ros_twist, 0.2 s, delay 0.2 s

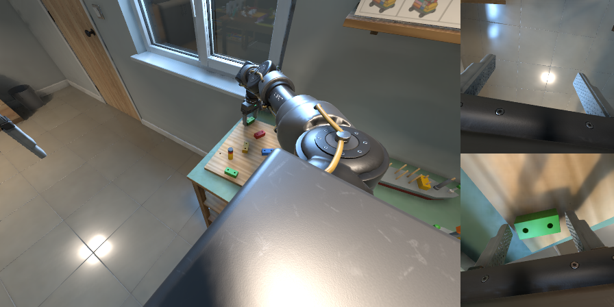R 479 -728 39, 0 0 -100, 15 99 0, 76. L 518 57 411, 0 0 -100, 0 100 0, 110. Base. Head -52 50. Camera 98 -61 661, 39 -50 -77, -79 -62 0

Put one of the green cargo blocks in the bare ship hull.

right_twist: {linear: {x: 0.000, y: 0.000, z: 0.000}, angular: {x: 0.00, y: 0.00, z: 0.00}}
right_gripper: {position: 0.076}
left_twist: {linear: {x: 0.000, y: 0.000, z: 0.000}, angular: {x: 0.00, y: 0.00, z: 0.00}}
left_gripper: {position: 0.110}
cmd_vel: {linear: {x: 0.000, y: 0.000}, angular: {z: 0.00}}
head: {pan: 0.00, tilt: 0.00}
